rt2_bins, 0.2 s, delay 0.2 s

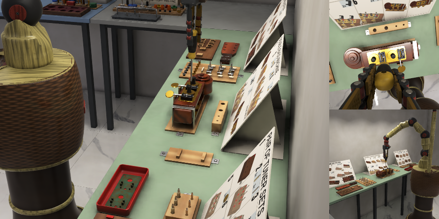R 586 -70 284, 1 -1 -100, -54 -84 0, 31. Camera 243 -1487 779, 15 87 -47, 98 -17 0

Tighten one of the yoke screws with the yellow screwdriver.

0 128 128 128 128 128 214 213
